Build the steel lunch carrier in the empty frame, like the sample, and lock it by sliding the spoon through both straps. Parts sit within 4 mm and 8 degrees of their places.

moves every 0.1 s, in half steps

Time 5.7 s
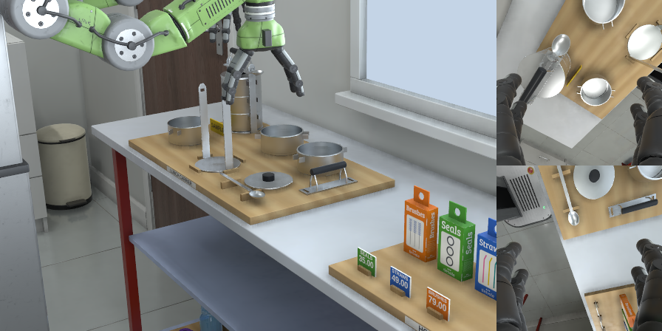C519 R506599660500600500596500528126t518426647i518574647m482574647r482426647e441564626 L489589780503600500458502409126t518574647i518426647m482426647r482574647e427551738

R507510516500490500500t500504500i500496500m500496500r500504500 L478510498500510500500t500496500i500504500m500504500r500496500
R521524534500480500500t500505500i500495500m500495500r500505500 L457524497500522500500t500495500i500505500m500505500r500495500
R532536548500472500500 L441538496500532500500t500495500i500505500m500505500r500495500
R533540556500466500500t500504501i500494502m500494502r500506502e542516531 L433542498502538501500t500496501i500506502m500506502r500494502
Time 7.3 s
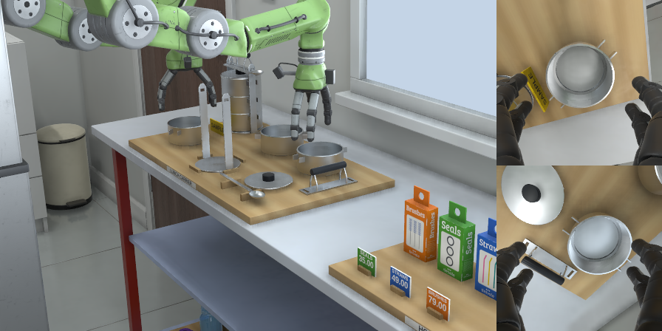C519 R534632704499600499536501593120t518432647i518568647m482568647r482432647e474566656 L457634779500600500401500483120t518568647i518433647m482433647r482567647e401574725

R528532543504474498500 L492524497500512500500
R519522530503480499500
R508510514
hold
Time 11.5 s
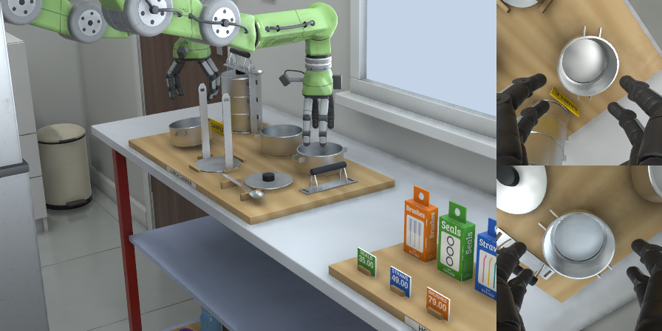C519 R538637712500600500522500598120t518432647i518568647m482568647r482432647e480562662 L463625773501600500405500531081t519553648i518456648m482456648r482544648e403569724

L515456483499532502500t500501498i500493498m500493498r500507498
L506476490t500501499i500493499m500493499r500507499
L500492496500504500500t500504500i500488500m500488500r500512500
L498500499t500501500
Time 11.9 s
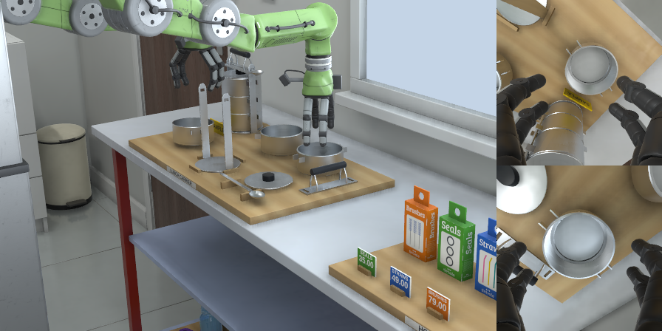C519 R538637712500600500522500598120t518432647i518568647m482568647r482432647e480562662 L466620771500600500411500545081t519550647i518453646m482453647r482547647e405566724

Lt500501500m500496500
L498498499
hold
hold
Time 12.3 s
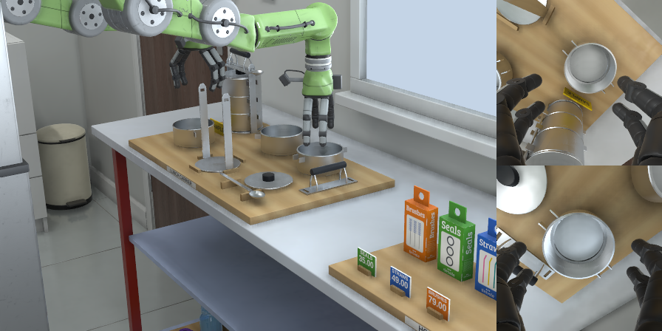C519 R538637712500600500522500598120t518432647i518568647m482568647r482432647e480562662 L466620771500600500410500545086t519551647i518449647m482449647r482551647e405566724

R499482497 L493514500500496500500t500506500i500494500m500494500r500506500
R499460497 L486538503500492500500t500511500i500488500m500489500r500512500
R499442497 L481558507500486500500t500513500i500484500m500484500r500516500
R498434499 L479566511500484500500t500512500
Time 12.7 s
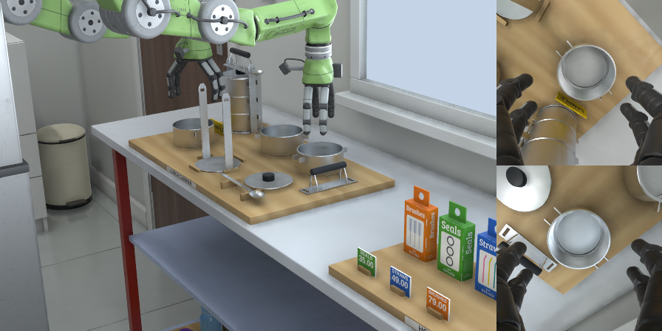C519 R538631712500600500522500598120t518432647i518568647m482568647r482432647e479560661 L464627772500600500408500540106t519561647i518439647m482439647r482561647e403569724

R498438499 L479562511500486500500
R498450499 L483548508501488498500
R499470497 L491528504i500499500
R499486497 L496512500
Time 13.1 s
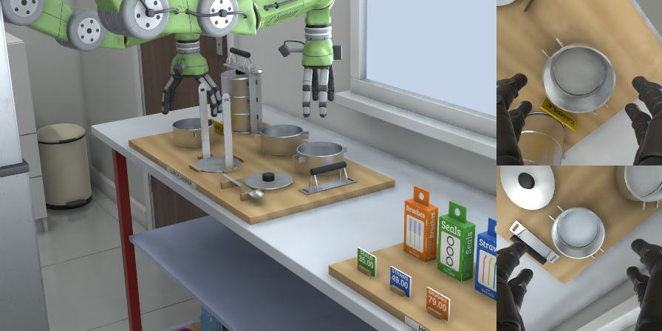C519 R538620712500600500522500598120t518432647i518568647m482568647r482432647e479557661 L460638774500600500405500532120t519568647i518432647m482432647r482567647e402574723

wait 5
R498498496
hold
R498498496
hold
hold
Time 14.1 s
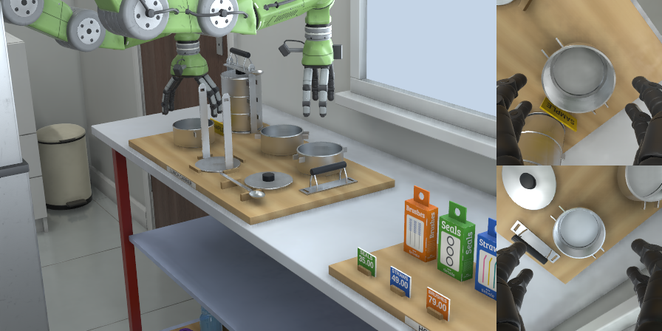C519 R538620711500600500522500598120t518432647i518568647m482568647r482432647e479557661 L460638774500600500405500532121t519568647i518432647m482432647r482567647e402574723

L499512497
L499528497
L499542497
L498544499
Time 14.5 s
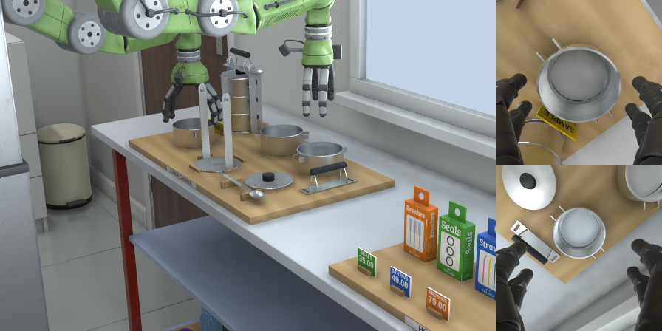C519 R538620711500600500522500598120t518432647i518568647m482568647r482432647e479557661 L461643774500600500405500532121t519568647i518432647m482432647r482567647e402576723

L498536499
L497526498
hold
hold
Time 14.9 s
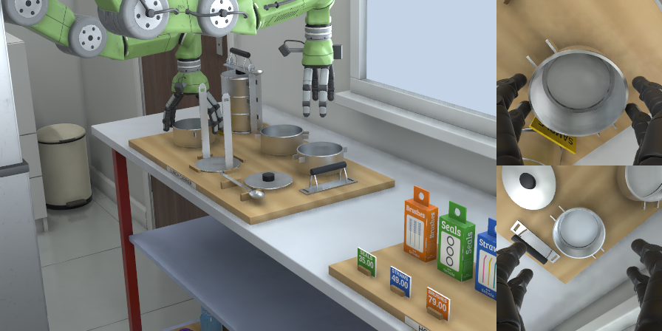C519 R538620711500600500522500598120t518432647i518568647m482568647r482432647e479557661 L460649774500600500405500532121t519568647i518432647m482432647r482567647e402578724

L499498497
hold
Lt500497500i500503500m500502500r500498500
Lt500491500i500508500m500508500r500492500
Lt500488500i500512500m500511500r500489500
L498498499t500490500i500511500m500511500r500489500
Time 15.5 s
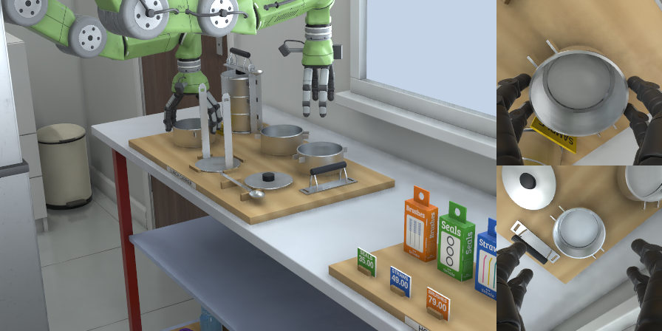C519 R538620711500600500522500598120t518432647i518568647m482568647r482432647e479557661 L460649774500600500405500532105t519560647i518439647m482439647r482561647e402578723

Lt500494500i500510500m500510500r500491500
Lt500504501i500503501m500502501r500498501
Lt500500501i500508501m500508501r500492501
Lt500495502i500513502m500513502r500486502
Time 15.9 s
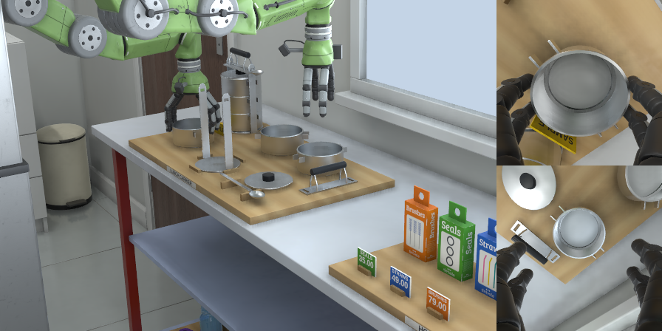C519 R538620711500600500522500598120t518432647i518568647m482568647r482432647e479557661 L460649774500600500405500532102t519560648i518443647m482443647r482559647e402578723

L499492497i500514501m500514501r500484501
L505466496500498500500
L511434493m500512501
L529412487500496500500
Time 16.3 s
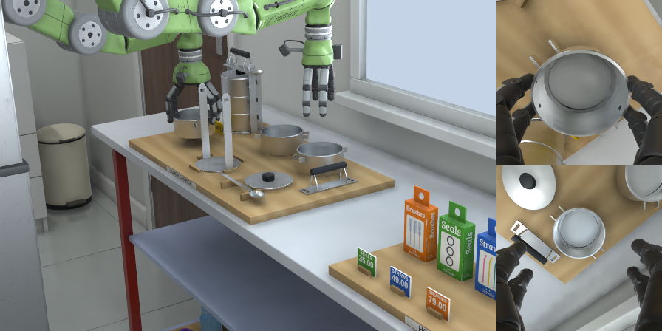C519 R538620712500600500522500598120t518432647i518568647m482568647r482432647e479557661 L462640773500600500405500531100t519560648i518444647m482444647r482559647e402576723

Re503500502 L543406480500494500500e530460509
L555402475500494500500
L556402474500494500500
L555404475499494502500
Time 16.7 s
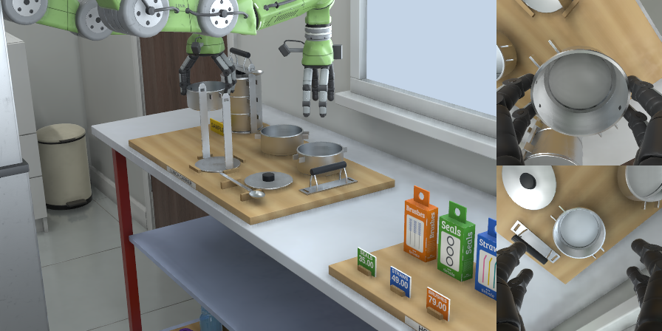C519 R538620711500600500522500598120t518432647i518568647m482568647r482432647e479557661 L472623769500600500404500527100t519560648i518444647m482444647r482559647e408568725

L555404475499494502500
L552404469500494500500
L545408457498492499500
L528422435498492499500
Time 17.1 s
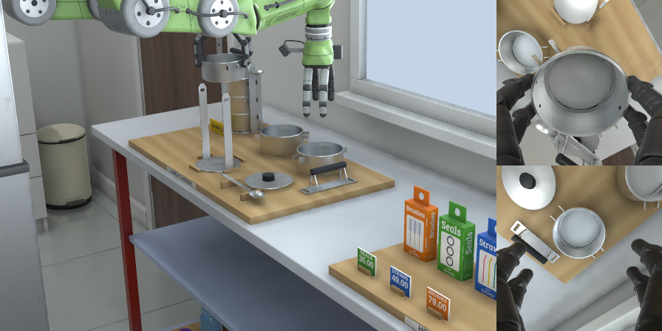C519 R539620712500600500522500598120t518432647i518568647m482568647r482432647e479557661 L483604763500600500402500522100t519560648i518444647m482444647r482559647e417558726

L512440413500492500500
L490464398500492500500
L478482392500492500500e470512458
Re503494502 L469494391500494500500e464524459
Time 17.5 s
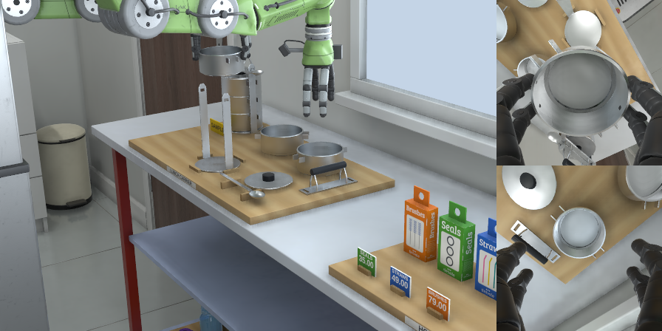C519 R538620711500600500522500598120t518432647i518568647m482568647r482432647e479557661 L482595741500600501401500516100t519560648i518444647m482444647r482559647e413556718

L467502397497494501500
L475514423497494501500
L483528452
L490522478499498502500
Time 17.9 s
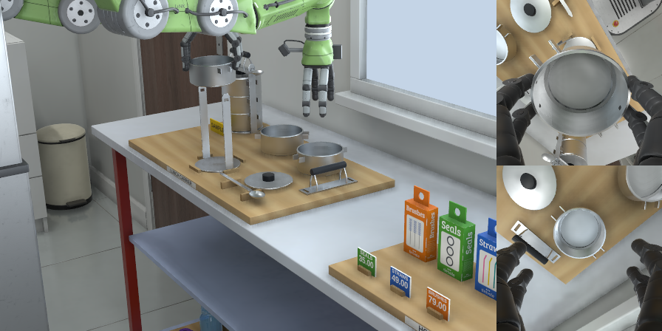C519 R538620711500600500522500598120t518432647i518568647m482568647r482432647e479557661 L478597727501600500401501512100t519560648i518444647m482444647r482559647e406561712

L495510492
hold
hold
hold
hold
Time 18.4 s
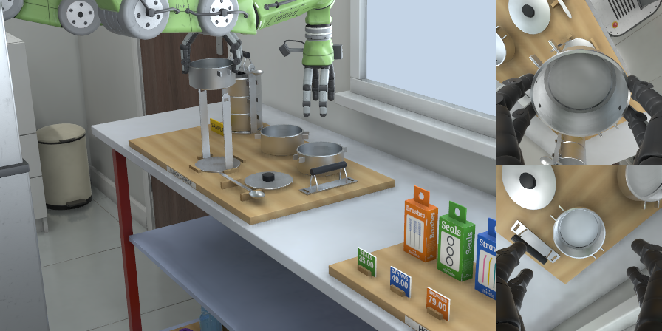C519 R538620711500600500522500598120t518432647i518568647m482568647r482432647e479557661 L478599726500600500401500512100t519560648i518444647m482444647r482559647e406562712

R497498498 L497498498
hold
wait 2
L500502500
L502510501
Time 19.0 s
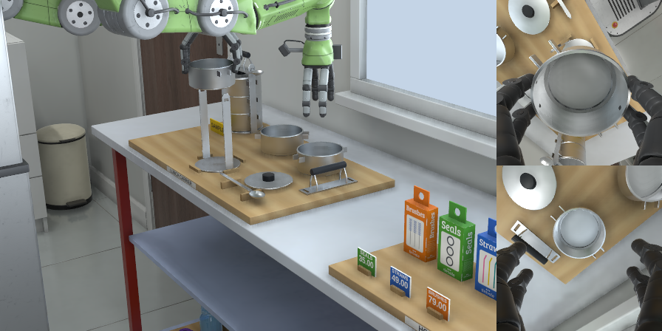C519 R538620711500600500522500598120t518432647i518568647m482568647r482432647e479557661 L478599726500600500401500512100t519560648i518444647m482444647r482559647e406562712

L502526501
L498544499
L498564499e492538497
L498580499
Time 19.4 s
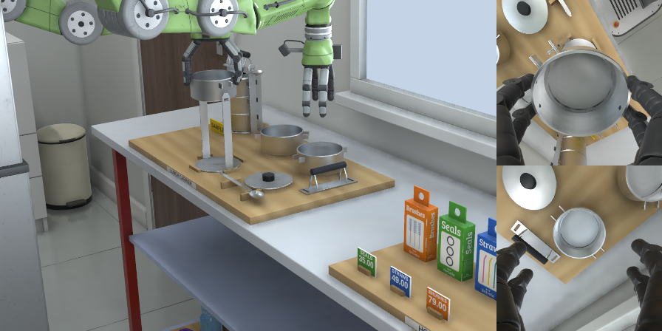C519 R538620711500600500522500598120t518432647i518568647m482568647r482432647e479557661 L478608726500600500401500512100t519560648i518444647m482444647r482559647e406568712

L497588498
L497586498
L498586499
L498586499
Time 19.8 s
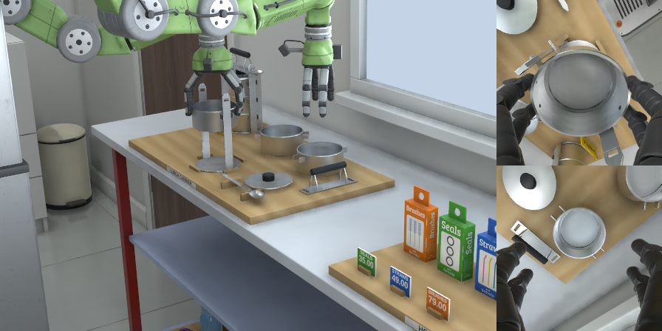C519 R538620711500600500522500598120t518432647i518568647m482568647r482432647e479557661 L478627726500600500401500512100t519560648i518444647m482444647r482559647e404578712

L498588499
L498584499
L498564499
L496542500
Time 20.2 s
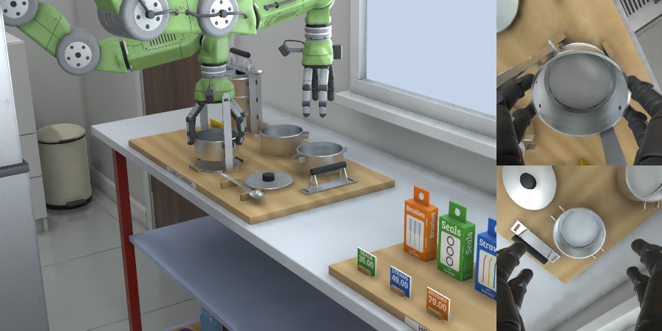C519 R538620711500600500522500598120t518432647i518568647m482568647r482432647e479557661 L478643726499600500401499512100t519560648i518444647m482444647r482559647e402585711

L497526501
L498516499
L498506499
hold
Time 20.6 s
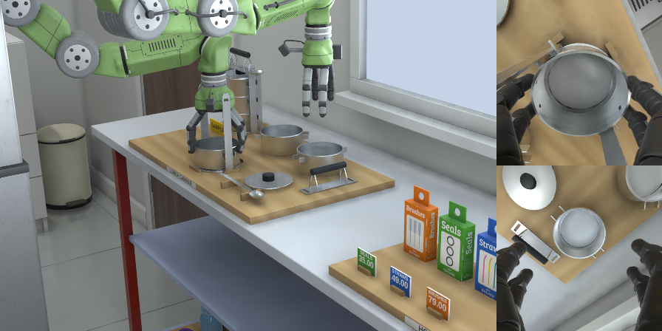C519 R538620711500600500522500598120t518432647i518568647m482568647r482432647e479557661 L478648727500600500401500512100t519560648i518444647m482444647r482559647e402586711

hold
L498500499t500497500i500506501m500506501r500492501
Lt500499500i500500501m500500501r500500501
Lt500501500i500499500m500499500r500501500
Lt500502500i500499500m500499500r500501500
Lt500503500i500498500m500498500r500502500
Lt500503500i500497500m500497500r500503500
Lt500506500i500491500m500492500r500507500
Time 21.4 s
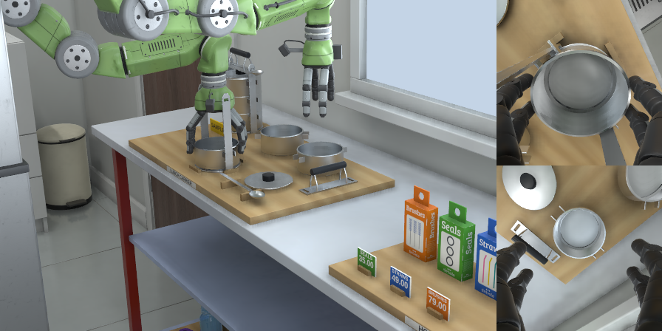C519 R538620711500600500522500598120t518432647i518568647m482568647r482432647e479557661 L478648727500600500401500512108t519564648i518440647m482440648r482563647e402586711

Lm500492500
Lt500503499m500494499
Lm500497499
hold
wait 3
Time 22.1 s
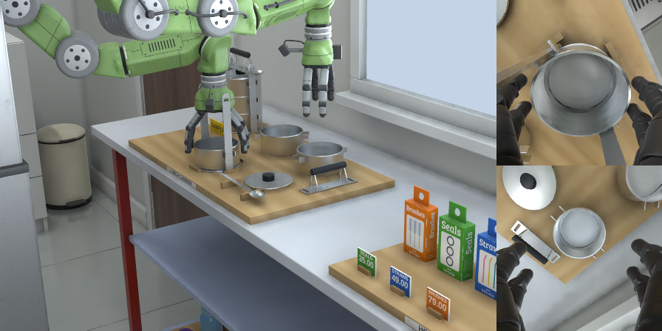C519 R538620711500600500522500598120t518432647i518568647m482568647r482432647e479557661 L478648727500600500401500512119t519568647i518432647m482432647r482568647e402586711

L498482499
L498452499
L498424499
L498406499
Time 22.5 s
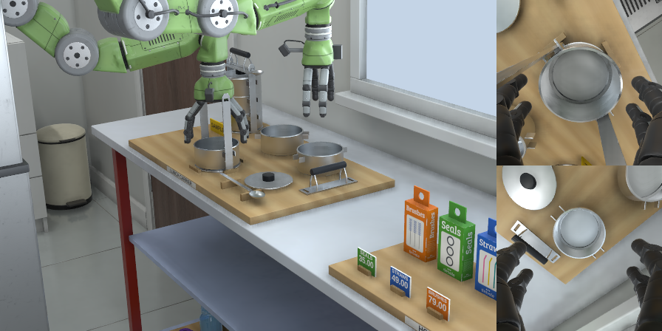C519 R538620711500600500522500598120t518432647i518568647m482568647r482432647e479557661 L478640727500600500401500512119t519568647i518432647m482432647r482568647e402584711

L498398499
L498396499
L501400494500504500500
L506404487500508500500
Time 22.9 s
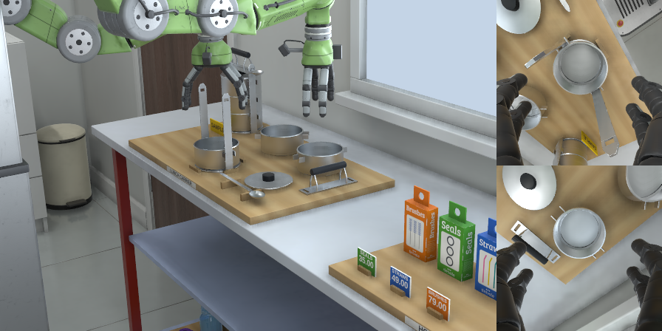C519 R538620711500600500522500598120t518432647i518568647m482568647r482432647e479557661 L478621726501600500401501512119t519568647i518432647m482432647r482568647e404576712

L516438474501516503500
Re502500501 L530490460501526503500e528468494
L542530470499534502500
L550542498500538500500
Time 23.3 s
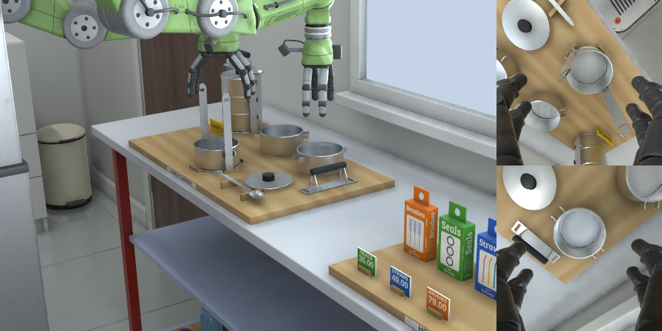C519 R538620711500600500522500598120t518432647i518568647m482568647r482432647e479557661 L484614720500600500405500530119t519568647i518432647m482432647r482568647e410570711

L557544530501540498500
L558542550499540497500
L559542560499538497500
L560542563499538497500
